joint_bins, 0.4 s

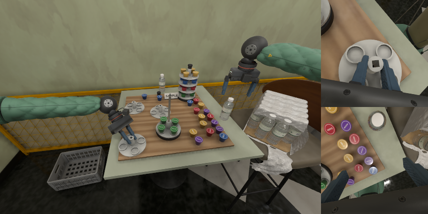R joints 97 54 -86 106 -84 98 -127, 754 -284 242, 0 0 -100, 0 -100 0, 110. L joints 89 67 -104 124 123 -62 -77, 545 215 53, -33 -58 -74, -87 49 0, 25. Torso joints 540. Base. Camera 148 13 565, 80 11 -59, 14 -99 0

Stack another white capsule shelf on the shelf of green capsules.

128 128 128 128 128 128 128 255 147 124 136 129 142 119 145 50 128 128 128 128
